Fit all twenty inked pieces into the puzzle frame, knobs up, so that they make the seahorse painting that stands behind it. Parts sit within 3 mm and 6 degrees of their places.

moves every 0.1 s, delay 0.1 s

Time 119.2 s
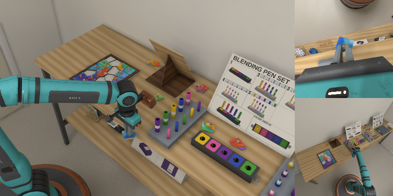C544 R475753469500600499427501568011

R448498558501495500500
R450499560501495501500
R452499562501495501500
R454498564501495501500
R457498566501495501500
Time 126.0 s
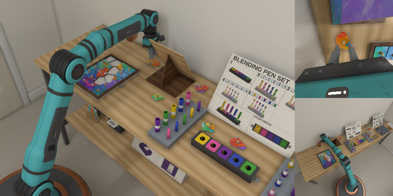C544 R506754607510599494447500415027

hold
hold
R500508499
R501517498
R502524498
R502521498
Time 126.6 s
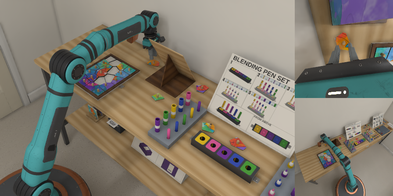C544 R506757607510599494447500415027

R501515498
R500508498
R500503498
hold
hold
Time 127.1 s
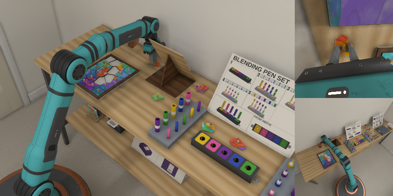C544 R507764606510599494447500415027

R499498499500500500473
hold
hold
hold
hold
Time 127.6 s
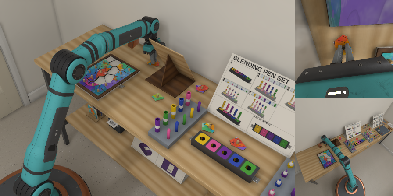C544 R507764606510599493447500415011

hold
R498487500
R495476501
R480468504500505500500
R464470507500513500500
R450478510500526500500
R444485511500537500500
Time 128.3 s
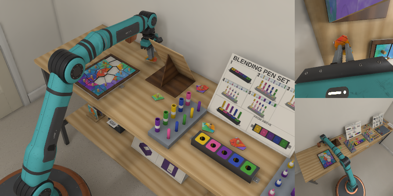C544 R501756608510599493442500419011

R442493509500545500500
R442496504500547500500
R444497492501547500500
R447498479501547500500
R451498468501547500500
